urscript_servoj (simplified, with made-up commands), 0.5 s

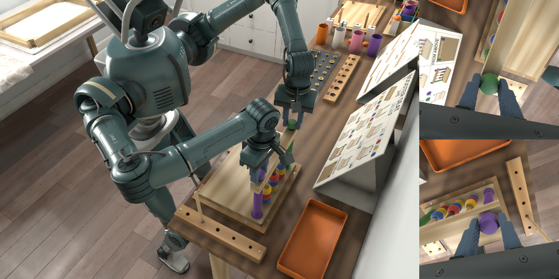R joints 101 31 -89 93 -80 96 -111, 475 -118 233, -1 0 -100, -12 -99 0, 31. L joints 129 20 -129 92 -52 70 150, 475 102 234, 0 0 -100, -99 -13 0, 29. Torso joints 402. Base. Camera 707 -629 943, -42 56 -72, 84 54 -7
right: servoj([1.7546, 0.5468, -1.5563, 1.6253, -1.4005, 1.6757, -1.9314])
right: rq_move(183)
left: servoj([2.2489, 0.3471, -2.2471, 1.6090, -0.9080, 1.2171, 2.6190])
left: rq_move(187)
set_torso([0.402])
set_base([0.000, 0.000, 0.0000])

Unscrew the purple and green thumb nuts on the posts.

right: servoj([1.7943, 0.5436, -1.6118, 1.6201, -1.3669, 1.6428, -1.0472])
right: rq_move(166)
left: servoj([2.1451, 0.4055, -2.0947, 1.6022, -1.0364, 1.3256, 1.8022])
left: rq_move(166)
